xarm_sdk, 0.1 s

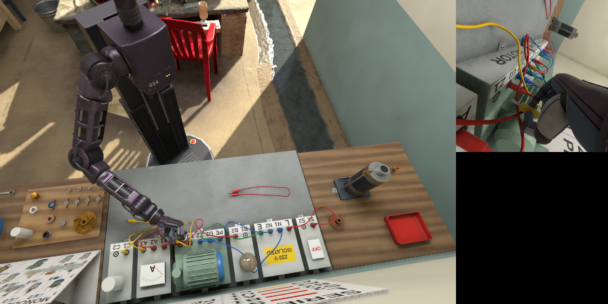R 577 -310 112, 85 -39 -35, 41 91 -1, 2, tips 15 27 91, 15 45 93, 5 38 52, -9 36 47, -18 35 42. Base. Camera 738 -250 1026, -32 33 -89, 67 74 3
arm.set_servo_cartesian([576.8, -309.6, 111.7, -179.0, 69.3, 156.7])
arm.set_gripper_position(17)
arm.move_thumb(15.2, 27.3, 91.0)
arm.move_index(15.5, 45.3, 93.1)
arm.move_middle(5.4, 37.6, 52.3)
arm.move_ring(-8.9, 36.3, 47.1)
arm.move_little(-18.4, 35.3, 42.3)
base.move(0.0, 0.0, 0.0)

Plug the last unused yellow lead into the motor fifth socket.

arm.set_servo_cartesian([565.5, -301.7, 106.1, -178.2, 70.5, 157.4])
arm.set_gripper_position(0)
arm.move_thumb(19.1, 54.0, 70.1)
arm.move_index(23.5, 17.1, 64.8)
arm.move_middle(5.4, 37.6, 52.2)
arm.move_ring(-9.1, 36.5, 47.1)
arm.move_little(-18.1, 35.3, 42.2)
